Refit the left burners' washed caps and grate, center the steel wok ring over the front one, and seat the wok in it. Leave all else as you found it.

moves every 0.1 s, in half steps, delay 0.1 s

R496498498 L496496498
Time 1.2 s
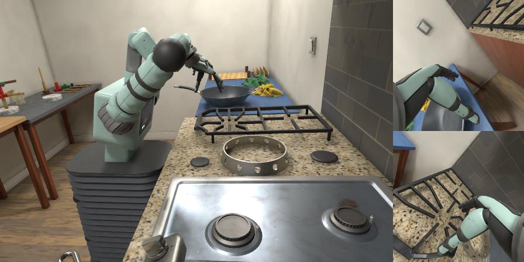C522 R506563508500600500599500489081t513490603i518589604m503590605e479520436 L502567622500600500401500511080t513510603i518411604m503410605e427567653

Rm500499500
Ri498500500m500484499
Ri496500500m500463488
Ri496500500m501453468
Ri497500500m502464463
Rm501483472
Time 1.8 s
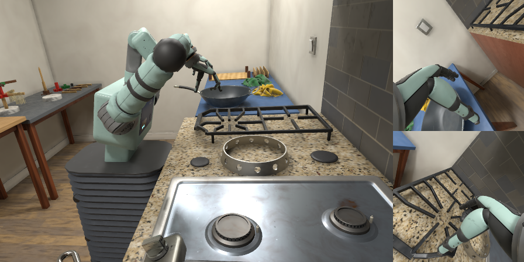C522 R506563508500600500599500489063t513490603i514589604m504541578e479520436 L502567622500600500401500511080t513510603i518411604m503410605e427567653

hold
Rm500498494
Rm500500496
R496506498
R492522498
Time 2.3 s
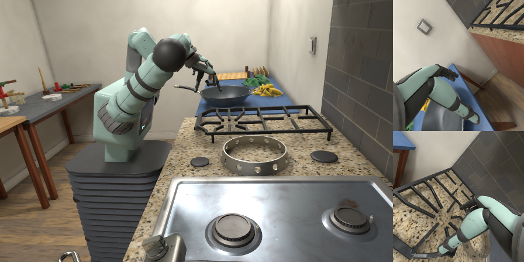C522 R506564508500600500599500489061t513489603i513589604m505537563e479520436 L502567622500600500401500511080t513510603i518411604m503410605e427567653

R484548496
R478572495501500498500
R475582496
R477578497
R481558497
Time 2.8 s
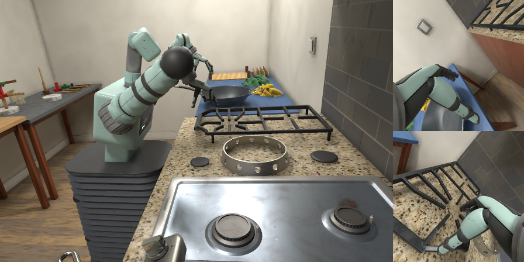C522 R501584508501600500599499489061t513489603i513589604m505537563e485527437 L502567622500600500401500511080t513510603i518411604m503410605e427567653

R488532498
R492512498
R496502498
hold
hold
hold
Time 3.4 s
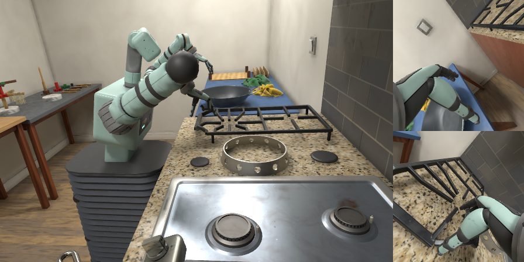C522 R499588508500600500599500489061t513489603i513589604m505537563e486529438 L502567622500600500401500511080t513510603i518411604m503410605e427567653

hold
R496496498
R496494495
hold
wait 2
B500496500
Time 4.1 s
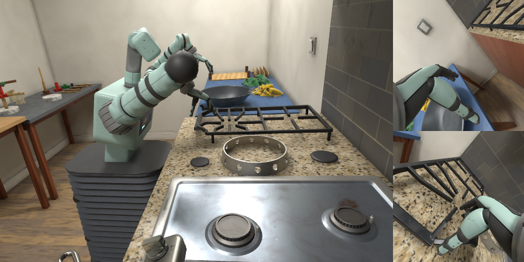C522 R499588507500600500599500489061t513489603i513589604m505537563e486528437 L502567622500600500401500511080t513510603i518411604m503410605e427567653

B500487500
R497496494501500498500 B500475500
B500464501
B501453501
L497494492 B501445501
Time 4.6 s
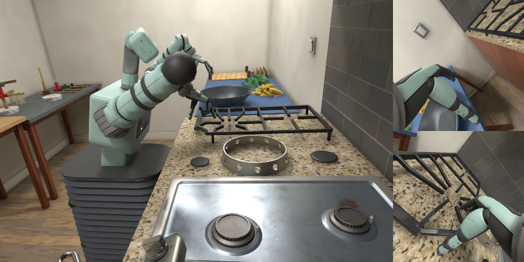C522 R497588492501600500599499489061t513489603i513589604m505537563e484528421 L500567607500600500401500511080t513510603i518411604m503410605e425566637

R499498497 B501441501
B501439501
B500438501
B500441500
B501447500
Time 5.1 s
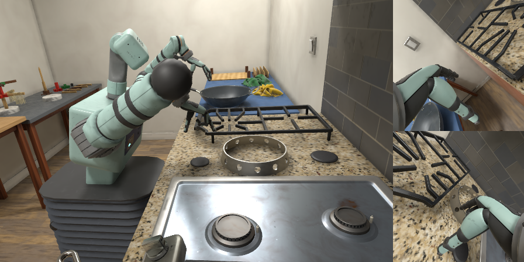C522 R494588458501600500599499490061t513489603i513589604m505537563e482528389 L496567573500600500401500510080t513510603i518411604m503410605e421567604

B501455501
B500465501
B500476500
B500488500
hold
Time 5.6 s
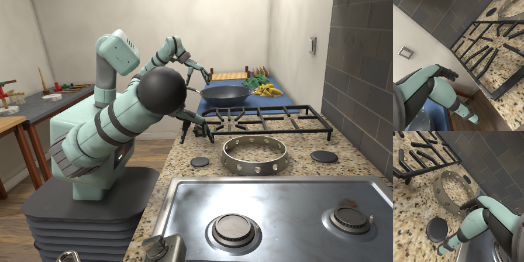C522 R493588441501600501599499490061t513489603i513589604m505537563e480528372 L495566555500600500401500510080t513510603i518411604m503410605e419567587

hold
hold
hold
hold
hold
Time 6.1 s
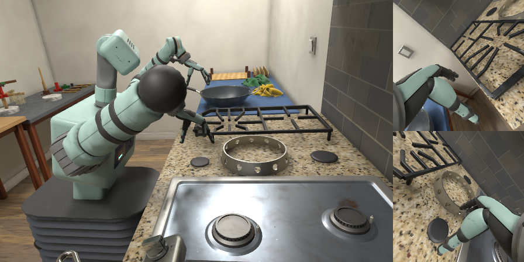C522 R493588442501600500599499490061t513489603i513589604m505537563e480528372 L495567557500600500401500510080t513510603i518411604m503410605e419567587

hold
hold
R499510497
R499524493
R500534491
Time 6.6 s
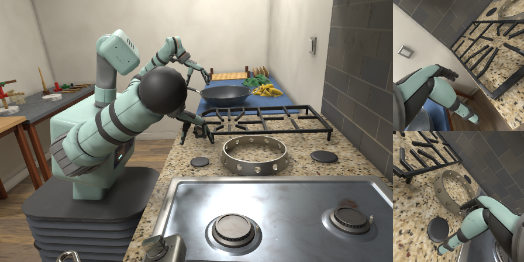C522 R493591442501600500599499490061t513489603i513589604m505537563e481530372 L495567557500600500401500510080t513510603i518411604m503410605e419567587

R501538494
R500526496
R499510497
hold
R496498498
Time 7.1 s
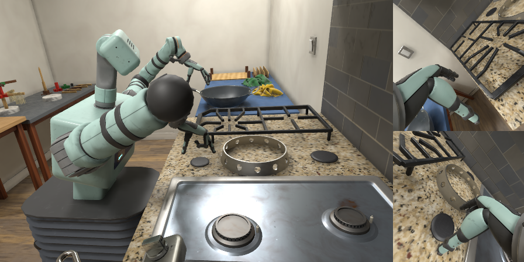C522 R494597441501600500599499490061t513489603i513589604m505537563e483533373 L495567557500600500401500510080t513510603i518411604m503410605e419567587

hold
hold
R498504499
R498512499
R497520501
R496526503
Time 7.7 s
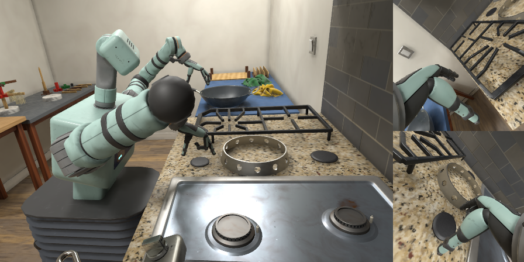C522 R494600441501600500599499490061t513489603i513589604m505537563e485534374 L495567557500600500401500510080t513510603i518411604m503410605e419567587

R497526501
R498522499
R498516499
R496510498498500499500
hold
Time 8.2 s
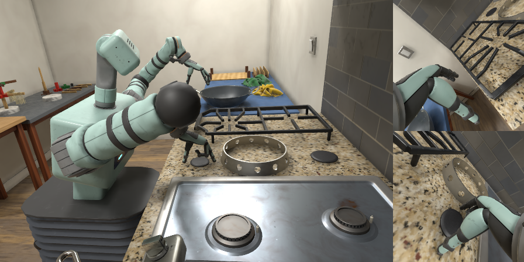C522 R493606442501600499599499490061t513489603i513589604m505537563e487537376 L495567557500600500401500510080t513510603i518411604m503410605e419567587

R498498499
Rt500503501i500498501
Rt500505501i500496501
hold
Ri499495501
Rt500508501i499497500
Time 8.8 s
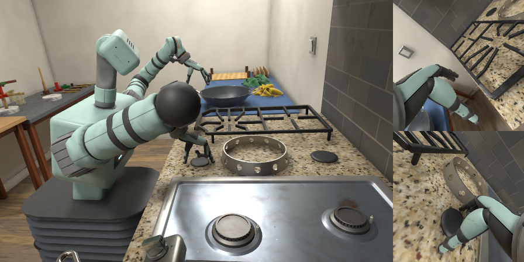C522 R493606442501600499599499490055t513492604i513583606m505537563e487537376 L495567557500600500401500510080t513510603i518411604m503410605e419567587

hold
Ri500500499
Rt500506500i500501499
Rt500506500i500501499
Rt500507500i500504499
Rt500507501i500506499
Rt500508501
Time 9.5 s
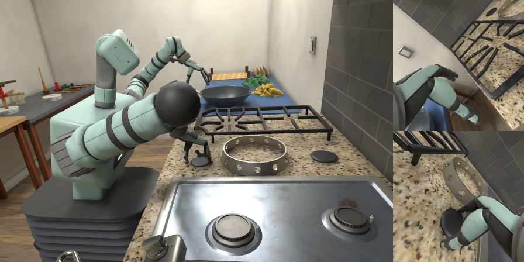C522 R493606442501600499599499490047t512499604i512580607m505537563e487537376 L495567557500600500401500510080t513510603i518411604m503410605e419567587

hold
hold
Ri500501500
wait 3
Rt500504501i500497501
Rt501508501i501492502m501500498
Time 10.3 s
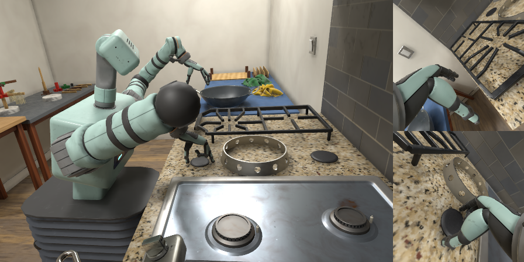C522 R493606442501600499599499490047t512501604i512585605m505537563e487537376 L495567557500600500401500510080t513510603i518411604m503410605e419567587

Rt501512500i501489502m501500497
hold
Rt501512500i500494501m500500497
Rt501511500i500494501m500500497
Ri500493500
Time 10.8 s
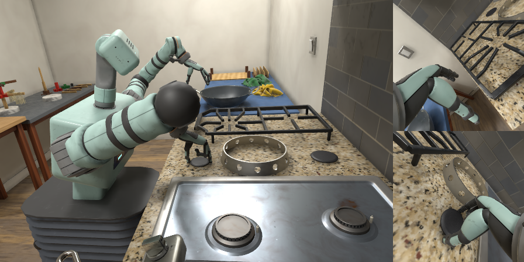C522 R493606442501600499599499490039t513505605i513577607m506537558e487537376 L495567557500600500401500510080t513510603i518411604m503410605e419567587

Rm500500497
hold
Rm500500498
R499502497t500512500m500500498
R499500497m500500498
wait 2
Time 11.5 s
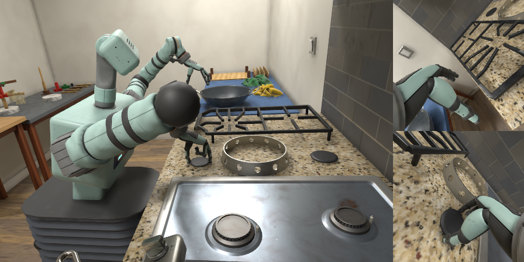C522 R493606442501600499599499490039t513506605i513577607m506537553e487537376 L495567557500600500401500510080t513510603i518411604m503410605e420567587

Ri500493501m500501499
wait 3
R499498497
hold
R499496497
R496492498
R496488498
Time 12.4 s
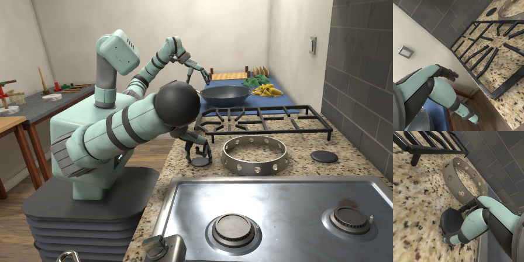C522 R494605442501600499599499490038t512507605i513577607m506538553e486537376 L495567557500600500401500510080t513510603i518411604m503410605e419567587

R496486498t500509499i500491500
R496480498
R496474498
R491466500
R486460502
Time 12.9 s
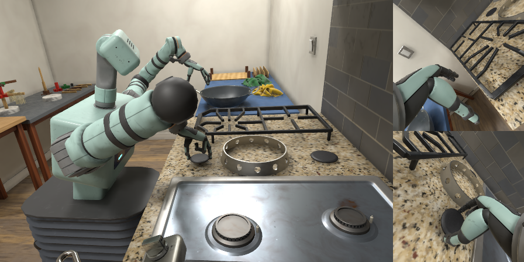C522 R493601442501600499599499490038t512507604i512577606m506538553e484533375 L495567557500600500401500510080t513510603i518411604m503410605e419567587

R479454501
R476452499
R478460500
R482470500e494492499
R489482499
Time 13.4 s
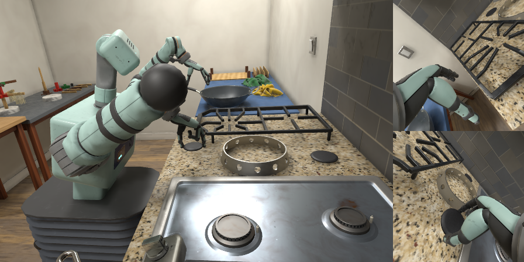C522 R488590442502600499599498490038t512507604i512577606m506538553e480527374 L495567557500600500401500510080t513510603i518411604m503410605e419567587

hold
R498496499
hold
R499496497
R508498488
R522498475500504500500
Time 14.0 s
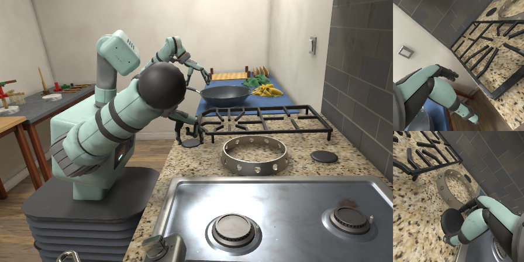C522 R488588442501600499599499490038t512507604i512577606m506538553e480527373 L495567557500600500401500510080t513510603i518411604m503410605e420567587

R542498458500506500500
R558496444500508500500
R564496436501512498500
R568498434501512498500
R571496433500512500500
